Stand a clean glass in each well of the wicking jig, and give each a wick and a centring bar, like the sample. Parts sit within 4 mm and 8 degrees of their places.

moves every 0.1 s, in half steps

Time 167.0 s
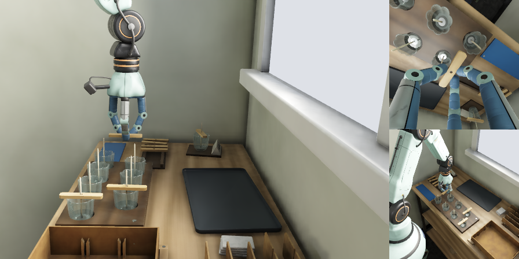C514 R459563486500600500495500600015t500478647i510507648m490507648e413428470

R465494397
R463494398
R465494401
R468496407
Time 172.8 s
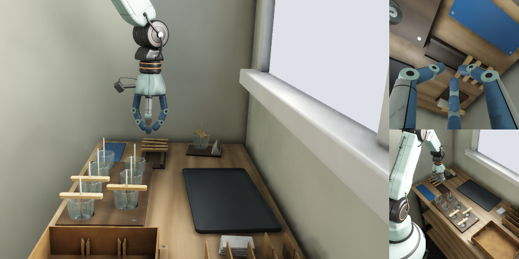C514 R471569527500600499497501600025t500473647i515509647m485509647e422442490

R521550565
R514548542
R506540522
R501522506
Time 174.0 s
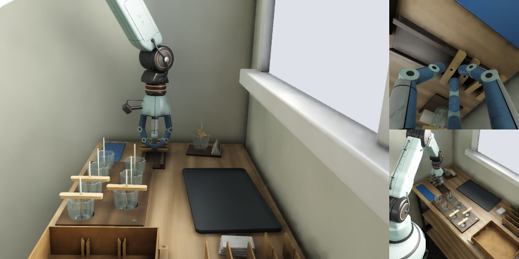C514 R473586535500600500495500600025t500473647i515509647m485509647e429457499

R500516496
R500508496
Rm499500500
Rm498499501
R500502500m496498501
Rm495498502
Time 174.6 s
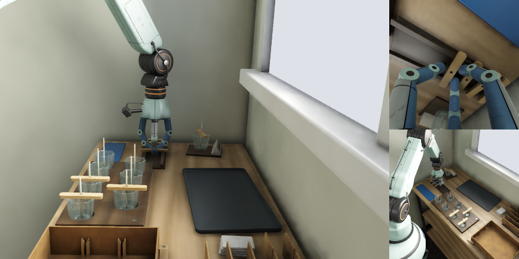C514 R473587535500600500495500600024t500473647i515509647m486508646e430458500

Rm494498502
R500504500
Rm494499502
Rm494501502
Ri503500501m495502501
Ri504500501m496503501
Rt500504501i498497500m503500500
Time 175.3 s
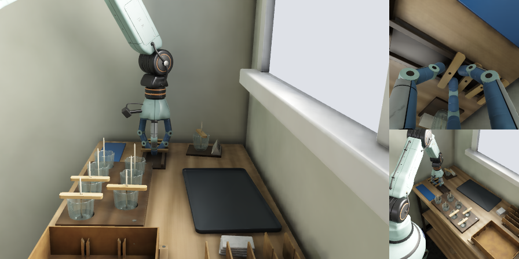C514 R473587535500600500495500600024t500473647i514509646m485507646e430458500

Ri499496500m504501500
Rt500504500
Rt500505499i498498500
Rt500505499i497500500m501500500
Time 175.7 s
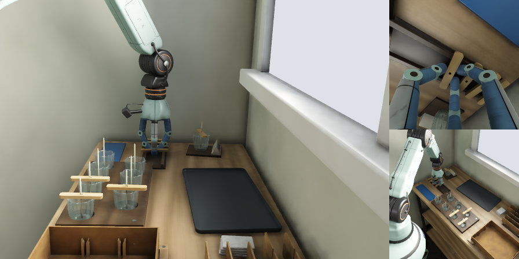C514 R473588535500600500495500600018t500477647i513505646m488509646e430458500

Rt500506499i496501500
Rt500506499i496502500m501500500
Rt500507498i496501500m502500500
Rt500507498i498498500
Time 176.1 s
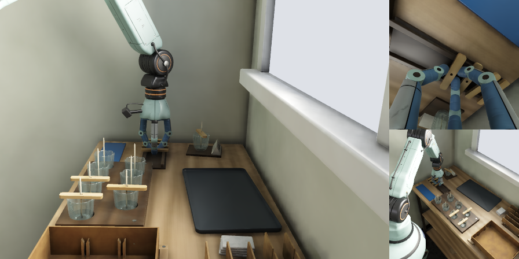C514 R473588535500600500495500600016t500481647i510509647m488510647e430458500

Rt500505497i499495500m503499500
Rm503499500
hold
hold
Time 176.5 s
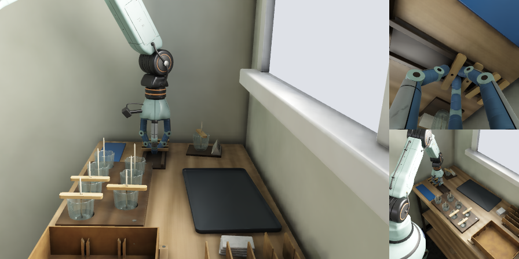C514 R473587535500600500495500600014t500482646i510509648m490511648e430458500

R500496500t500497501i499497499
R500488500t500496502m502499500
R499468498m502500500
R500446496
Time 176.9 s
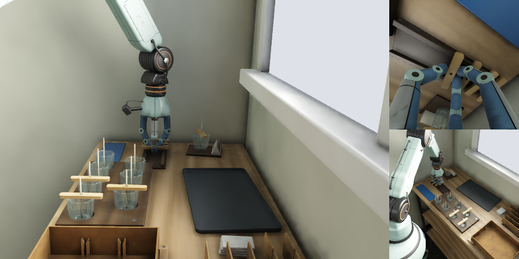C514 R473584535500600500495500600015t500478648i510507648m492511648e429456499

R498432483t500503500
R498424468t500503499m501500500
R496432446t500503499
R493448426
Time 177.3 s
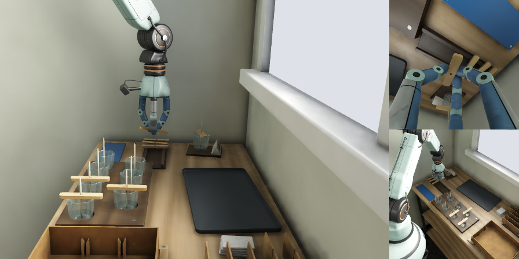C514 R473569528501600500495500600014t500480648i509507648m493511648e423444491

R490468411i500498499
R490482402
R491492400t500501499
R491494400
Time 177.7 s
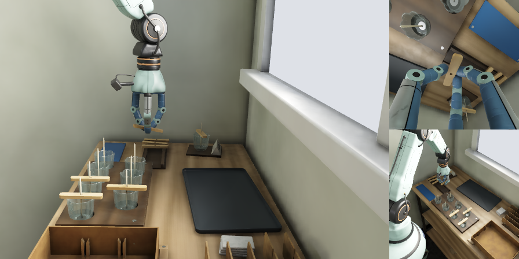C514 R471564507500600501495499600014t500480648i510507647m493511648e420436480

R490494398
R488494399
R490494398
R490494398
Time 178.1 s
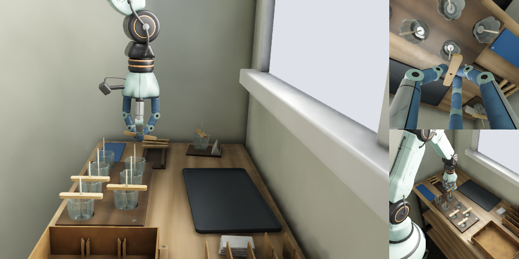C514 R468563485500600501495499600014t500479647i510507647m493511648e417431469

R491494404
R491494413
R492496430
R495498453
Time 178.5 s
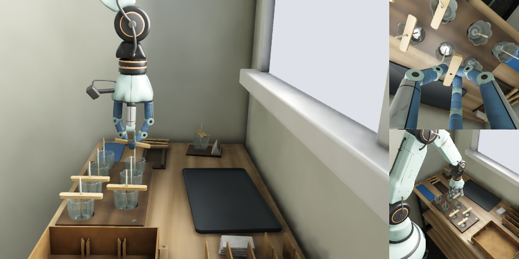C514 R466562466500600500495500600014t500479647i510506647m493511648e415429461

R497500477
R501500493
hold
hold
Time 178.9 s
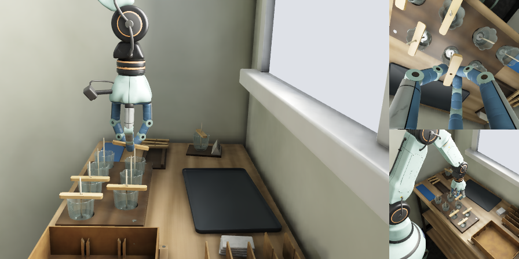C514 R466562463500600500495500600014t500479647i510507647m493511648e415428460

R497500508507508483500
R495500513514514469500
R495498507511510477500
hold
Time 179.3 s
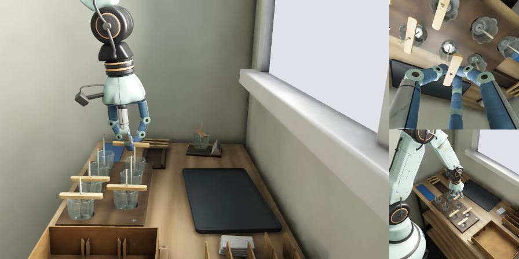C514 R466562465514599505501494600014t500479647i510507647m493511648e410426459

hold
hold
R501508493
R501516484
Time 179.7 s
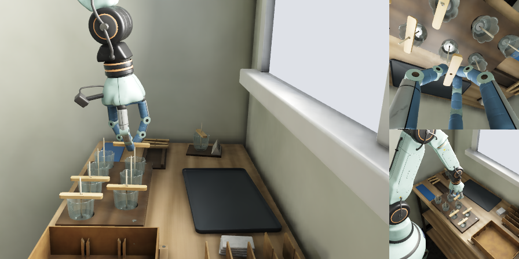C514 R466562465515599506501493600014t500479647i510506647m493511648e411426459

R504518485
R503516492
R501510497
R499504498499500498500
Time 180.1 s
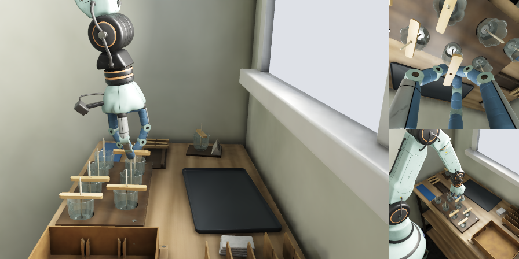C514 R466565463515599506501493600014t500479647i510506647m493511648e414428458

hold
hold
R500508500
R500518500
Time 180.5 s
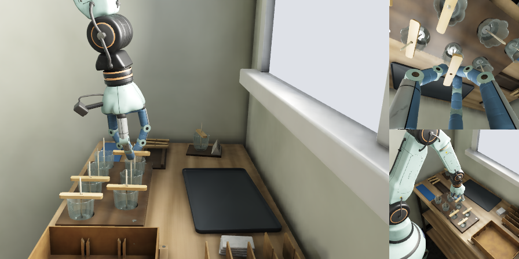C514 R466566462516599506501494600014t500479647i510506647m493511648e414428458

R499528503
R499532503
R498532501
R500526500
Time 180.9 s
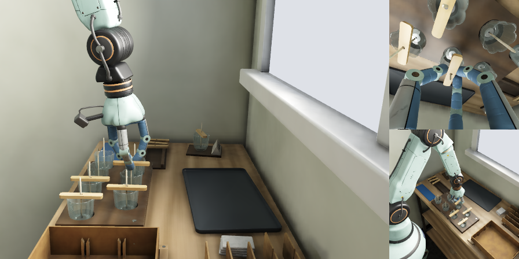C514 R466572463516599506501494600014t500479647i510506647m493511648e419432458

R500514500
hold
R500500500
hold
Rt500498499i502501500m497498500
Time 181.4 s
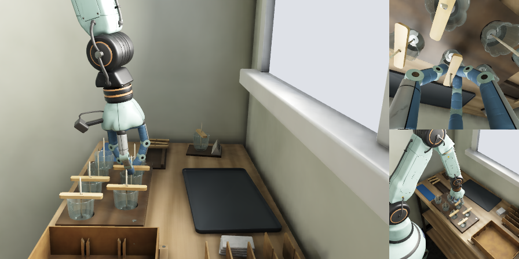C514 R466574463516599506501494600014t500479647i510506647m493511648e421433458

hold
hold
Rt500498500m497498500
Rt500497500i502501500m497498500
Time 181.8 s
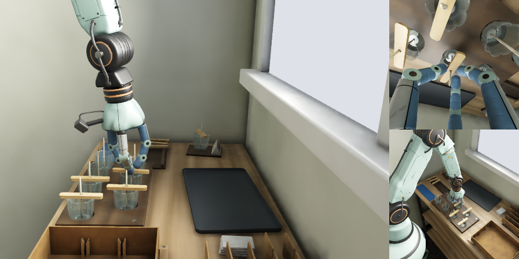C514 R466574463516599506501494600017t500477646i511507647m491509648e421433458

Rt500497500
Rt500497500m498500500
Ri502500500m498500500
Ri502500500
Rm498500500
Rm498501500
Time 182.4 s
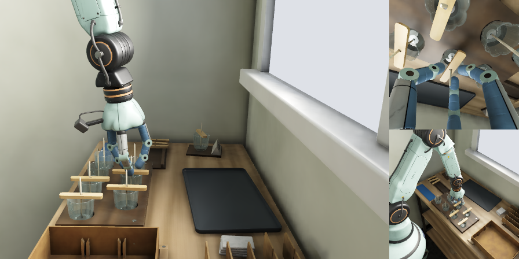C514 R466574463516599506501494600023t500473646i515508647m486508648e421433458

Ri501501500
hold
R500498500i500500499m499501499
R501490502
R499478503
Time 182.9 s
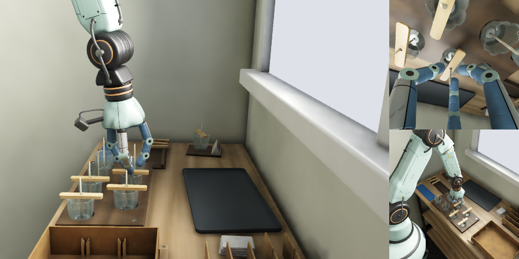C514 R466573463516599506501494600025t500473646i515508646m485509647e420432458

R499458503
R500440504
R502422517499498503500
R504418536
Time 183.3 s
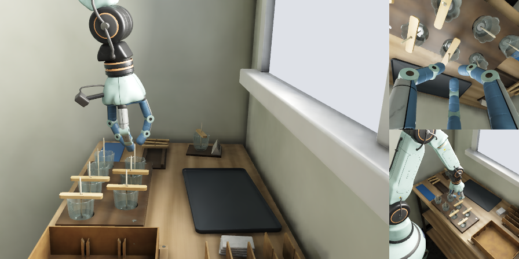C514 R466559466515599506500494600025t500473646i515508646m485509647e410426459

R508438565497498504500
R508472590498496505500
R512502601498496505500
R511520604498496505500
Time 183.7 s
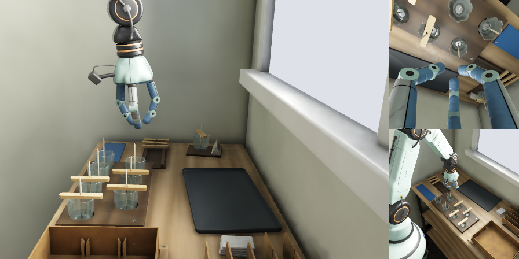C514 R468554485512599504498496600025t500473646i515508646m485509647e407424465

R511528604499496507500
R510528602499496507500
R509528600498496505500
R509528600498496505500
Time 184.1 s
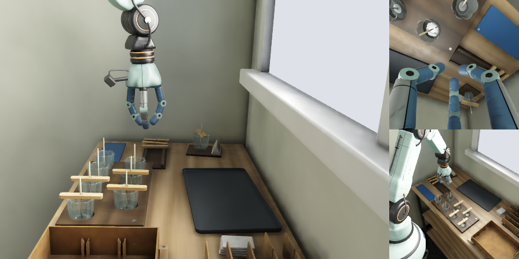C514 R470560507507600502496499600025t500473646i515508646m485509647e415431477

R510528602500496504500
R511530604500496504500
R510532602498496505500
R510536598498496505500
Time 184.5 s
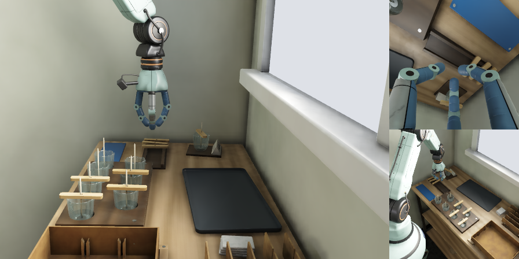C514 R473567529502600500493500600025t500473646i515508646m485509647e421441490

R509544587500496504500
R507550574502496504500
R503550547501498502500
R503544523
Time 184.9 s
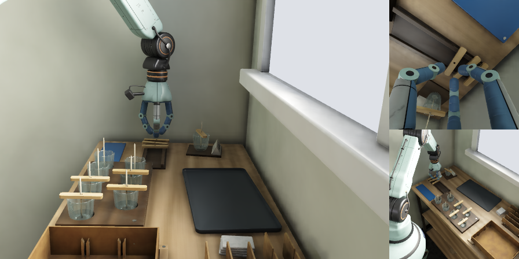C514 R474577543500600499491501600025t500473646i515508646m485509647e426454501

R501524506
hold
hold
R500500500
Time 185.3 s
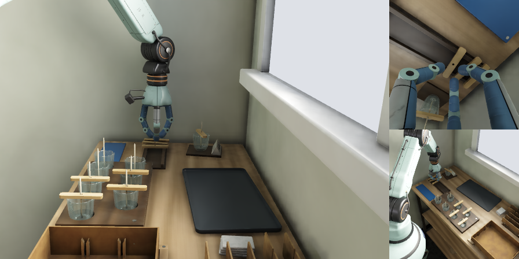C514 R474579543500600500491500600025t500473646i515508646m485509647e427456502

R500504500
R498516501
R498528501
R498528501
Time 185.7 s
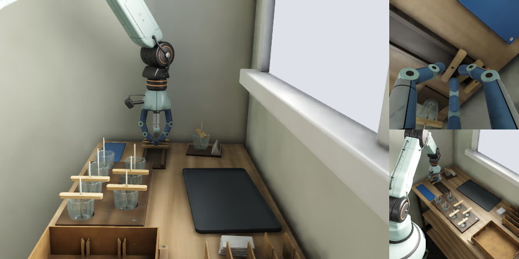C514 R473583543500600500491500600025t500473646i515508646m485509647e428458503

R498520501
R500512500
R500504500
R501500497
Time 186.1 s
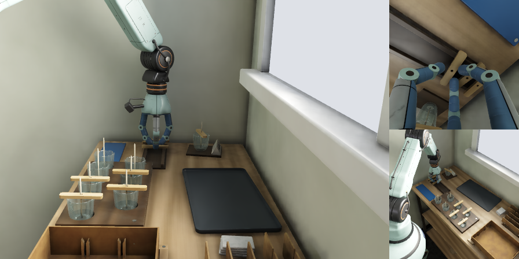C514 R473586543500600500491500600025t500473646i515508646m485509647e428460504

R499500494
R499500494
R499500494
hold
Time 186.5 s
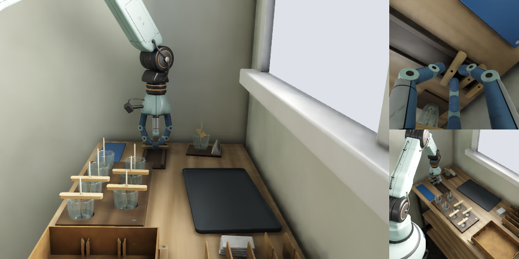C514 R473586542500600500491500600025t500473646i515508646m485509647e428459503

R502498499
R502486499
R500476500
R500482500
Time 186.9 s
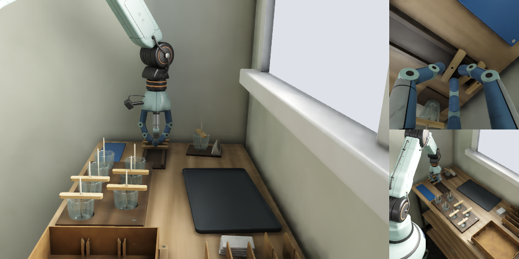C514 R473582542500600500491500600025t500473646i515508646m485509647e428457502

R500492500
hold
hold
R499514503500498500500
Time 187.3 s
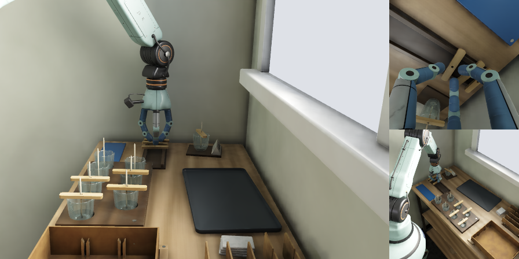C514 R473582542500600500491500600025t500473646i515508646m485509647e427457502

R500524504500496500500
R501526502
R500520500
R499512498
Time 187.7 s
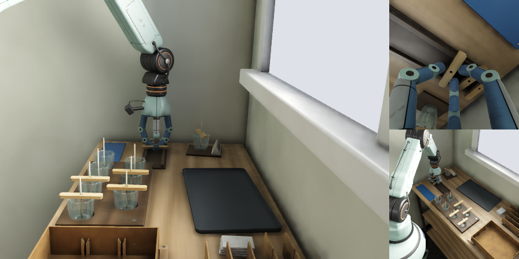C514 R473587542500600500489500599025t500473646i515508646m485509647e429460503

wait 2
Ri502501501
Rt500503501i500500501m502498500
Ri498498500
Rt500504500i498498500
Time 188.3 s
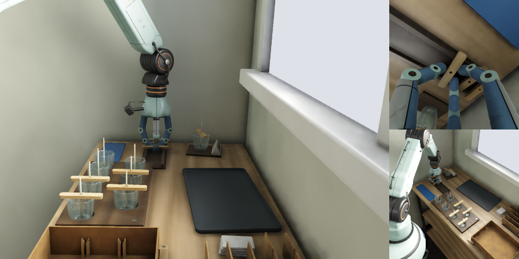C514 R473587542500600500489500599021t500476647i514508647m486507647e429460503

Rt500505499i498498500m503499500
Rt500505499i497499500m503499500
Rt500505500i497499500
Rm502498500
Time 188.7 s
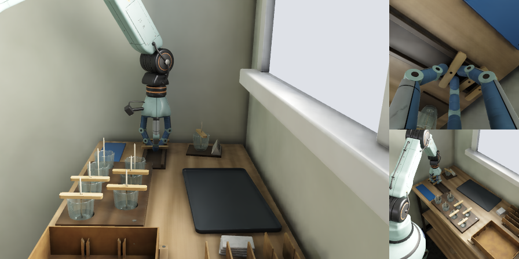C514 R473587542500600500489500599016t500479647i511507647m489508647e429460503

Rt500505500i498498500m502497500
Rt500506498i498497500
Rt500507497i499496500m501496500
Ri499495500m501495500
Ri498494499m501494499
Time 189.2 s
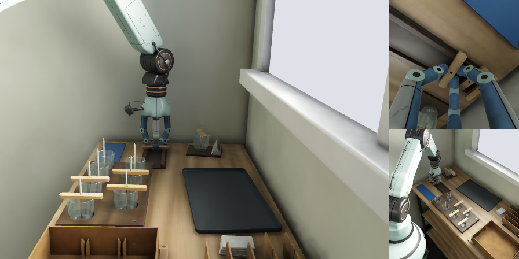C514 R473587542500600500489500599014t500480647i511507648m489507648e429460503

hold
Rt500501499i499498499m502498499
R500496500i500499499m501499499
R500488500
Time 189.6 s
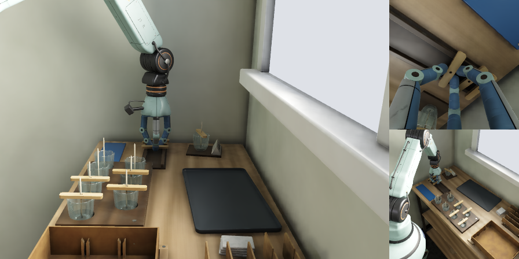C514 R473587542500600500489500599015t500478647i510507648m489507648e429460503

R500468500
R498446496i499500500
R494430483m500499500
R487422469
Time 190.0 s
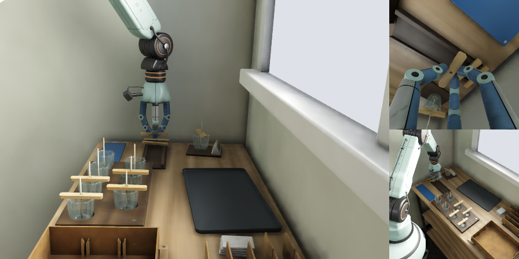C514 R473576541500600500489500599015t500479647i510507648m489507648e426453500

R479432448501502502500
R473448431
R468468416498502501500
R463484407498504501500
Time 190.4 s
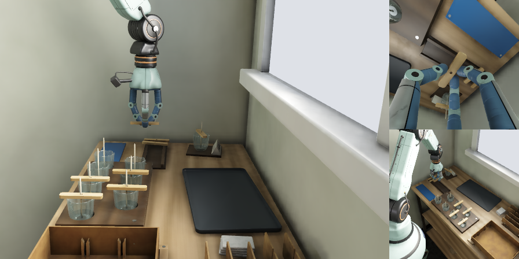C514 R466564524500600500491500600015t500479647i510508648m489507648e419439490

R462492405
R462492405498502501500
R462494405498502501500
R462494405498502501500
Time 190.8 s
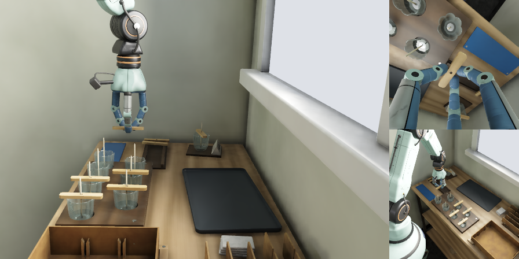C514 R458563503500600500493500600015t500479647i510508648m489507648e414431479

R462494405498504501500
R461494408
R463494411
R468494416498502501500
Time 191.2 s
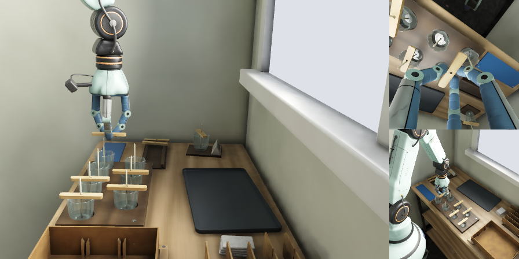C514 R449562483500600500494500600015t500479647i510508648m489507648e408425469

R475496435
R481498456
R491498478
hold
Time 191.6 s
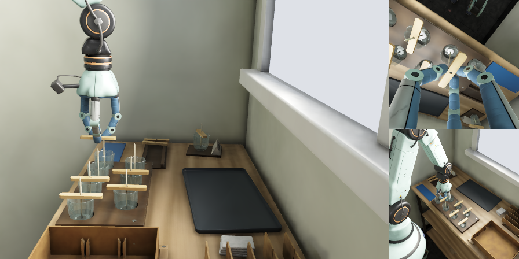C514 R446561475500600500495500600015t500479647i510508648m489507648e404423464

R500500500
hold
R500502500
R500510496
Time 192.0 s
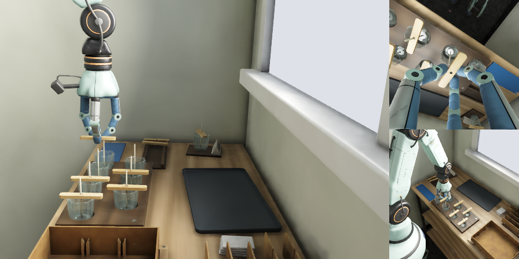C514 R446561475500600500495500600015t500479647i510508648m489507648e405423464

R501518493
R501520493
R500516496
R499508498
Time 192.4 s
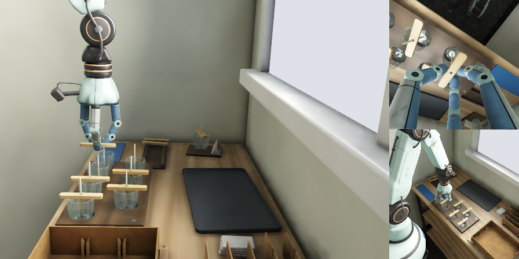C514 R446565474500600500495500600015t500479647i510508648m489507648e408425464

hold
hold
hold
R500510500
R500520500
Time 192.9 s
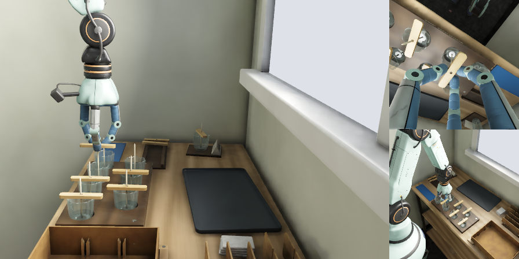C514 R446566474500600500495500600015t500479647i510508648m489507648e409425465

R501528502
R501534502
R500534500502498499500
R500528500
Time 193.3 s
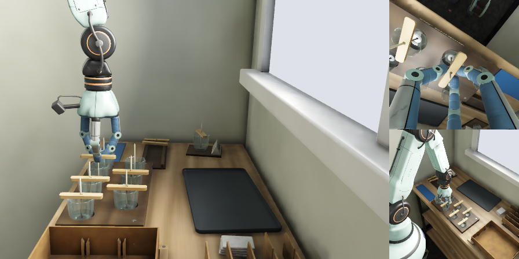C514 R446573474500600500494500600015t500479647i510508648m489507648e415429466

R500514500
hold
hold
Rt500498500i502501500m498501500
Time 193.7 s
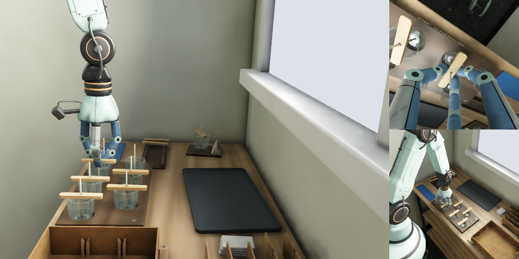C514 R446575474500600500494500600015t500479647i510508648m489507648e417430466

hold
hold
Rt500498499
Ri502500500m498501500
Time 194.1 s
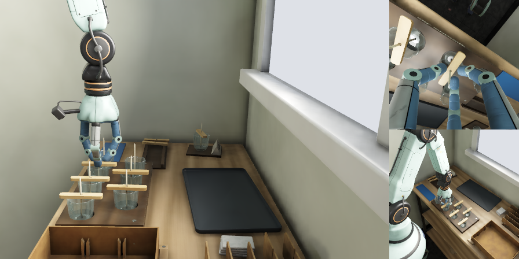C514 R446575474500600500494500600019t500477647i512509648m487508648e417430466

hold
Rt500497500i502500500
Rt500498500i502500500m498500500
Rm498500500
Ri502500500
Ri502501500m499501500
hold
Ri500500499m500500499
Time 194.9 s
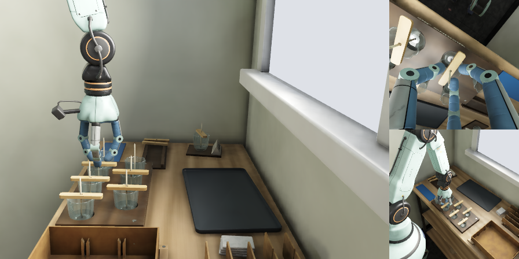C514 R446575474500600500494500600026t500474646i516509648m484509648e417430466

R500490500
R499478503m501499499
R499460503
R500446504
